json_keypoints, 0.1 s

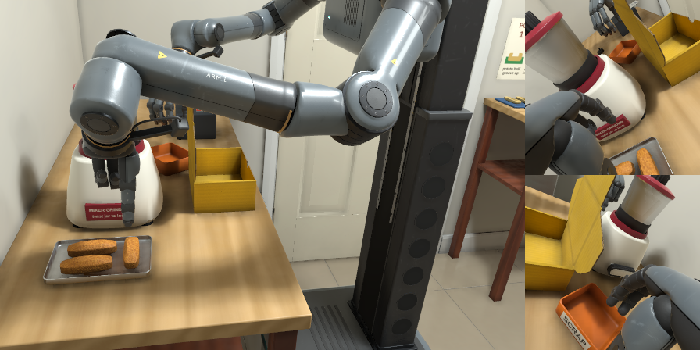R 483 -127 104, -6 12 -99, 59 80 7, 60, tips 17 9 124, 27 85 125, 6 85 125, -16 85 121. L 582 317 113, 0 -2 -100, -14 99 -2, 61, tips 17 6 124, 28 -99 125, 6 -44 75, -13 -40 67. Base. Camera 518 987 462, -21 -88 -42, -98 20 5
{"right": {"points": [490.5, -142.3, 223.3, 459.9, -159.3, 101.8, 507.0, -95.4, 107.1], "thumb": [16.9, 9.0, 124.0], "index": [27.0, 85.1, 124.7], "middle": [5.6, 85.2, 124.7], "ring": [-16.0, 85.2, 121.2]}, "left": {"points": [581.9, 319.9, 233.4, 576.2, 357.3, 112.6, 587.9, 277.4, 114.3], "thumb": [17.1, 6.1, 123.8], "index": [28.3, -98.6, 124.7], "middle": [5.6, -43.8, 75.3], "ring": [-13.1, -40.4, 67.1]}, "base": [0.0, 0.0, 0.000]}

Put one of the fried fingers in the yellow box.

{"right": {"points": [528.6, -104.8, 227.7, 499.0, -127.6, 106.9, 552.9, -68.9, 108.9], "thumb": [17.0, 8.8, 124.0], "index": [27.0, 85.5, 124.7], "middle": [5.6, 84.3, 124.7], "ring": [-16.5, 85.0, 121.2]}, "left": {"points": [581.8, 320.3, 233.7, 576.1, 357.6, 112.8, 587.7, 277.6, 114.7], "thumb": [17.0, 6.1, 123.8], "index": [28.0, -98.9, 124.5], "middle": [5.6, -44.2, 74.5], "ring": [-12.9, -40.6, 67.1]}, "base": [-0.1, 0.0, 0.000]}
